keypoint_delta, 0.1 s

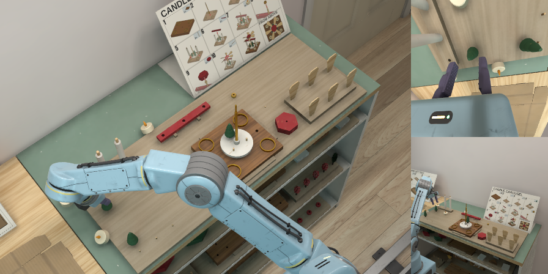R -320 1295 649, 26 94 22, 64 0 -77, 42. Base. Camera 1400, -4 84 54, 100 5 0

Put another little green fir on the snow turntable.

R500504501 B500500500
